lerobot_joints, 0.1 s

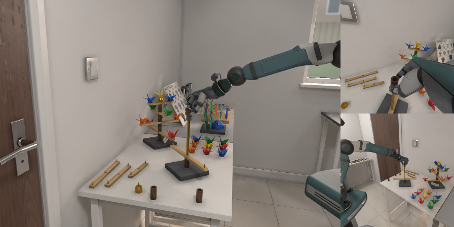R joints -52 17 95 18 50, 432 534 263, -14 57 -81, 97 25 1, 6, tips 16 32 124, 15 62 125, 7 44 63. Torso joints 480. Base. Camera -551 899 506, 94 -27 -23, -27 -96 3
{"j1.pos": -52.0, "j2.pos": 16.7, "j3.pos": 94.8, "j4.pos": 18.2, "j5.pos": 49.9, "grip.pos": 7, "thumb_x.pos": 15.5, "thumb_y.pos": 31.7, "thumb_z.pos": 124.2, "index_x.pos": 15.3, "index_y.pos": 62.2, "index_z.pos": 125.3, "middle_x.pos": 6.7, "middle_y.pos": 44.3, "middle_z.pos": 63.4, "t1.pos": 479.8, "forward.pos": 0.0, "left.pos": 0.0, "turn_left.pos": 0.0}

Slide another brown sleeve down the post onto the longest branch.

{"j1.pos": -52.0, "j2.pos": 17.4, "j3.pos": 96.1, "j4.pos": 16.2, "j5.pos": 49.9, "grip.pos": 0, "thumb_x.pos": 16.2, "thumb_y.pos": 41.4, "thumb_z.pos": 121.5, "index_x.pos": 16.6, "index_y.pos": 52.5, "index_z.pos": 122.5, "middle_x.pos": 6.6, "middle_y.pos": 44.3, "middle_z.pos": 63.3, "t1.pos": 479.8, "forward.pos": 0.0, "left.pos": 0.0, "turn_left.pos": 0.0}
